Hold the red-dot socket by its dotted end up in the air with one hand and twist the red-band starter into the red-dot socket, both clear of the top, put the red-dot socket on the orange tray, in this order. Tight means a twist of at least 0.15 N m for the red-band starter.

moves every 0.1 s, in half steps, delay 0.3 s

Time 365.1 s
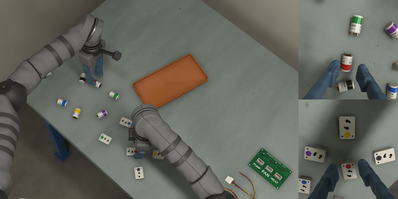C565 R503902392492600500502500400037e564864335 L463901458501598481449484415031e408832408

R502512502 L494514487
R502512502 L500508498
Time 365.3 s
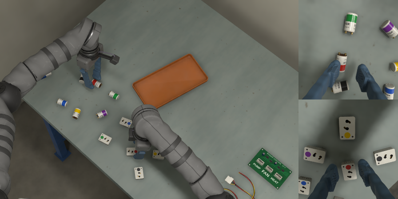C565 R503903392492600500502500400037e563865335 L461903454501598482449485415031e401835407

R502512502 L503504504
R500510500 L506504509
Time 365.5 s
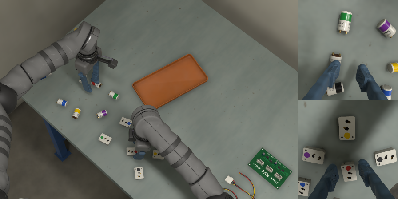C565 R503904392492600500502500400037e563866334 L460904452501598482449485415030e400836407

R500510500 L508504513
R500510500 L509504517
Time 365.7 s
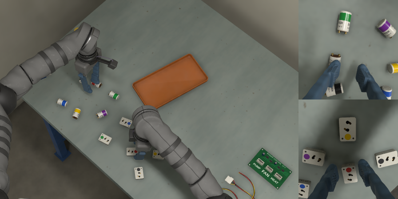C565 R503905392492600500502500400037e563866334 L460904453501598482449485415030e400836407

R500510500 L509504515
R500510500 L508504513
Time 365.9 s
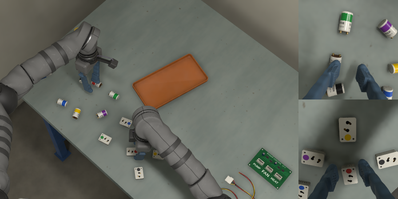C565 R504906392492600500502500400037e562867333 L461904454501598482449485415030e401836407

R498508500 L506502511
R498508500 L506498509
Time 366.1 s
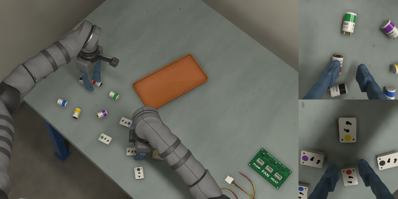C565 R504907392492600500502500400037e562867333 L462904455501598481449485415030e402835407

R500506500 L503496508
R500506500 L508498513506500497500
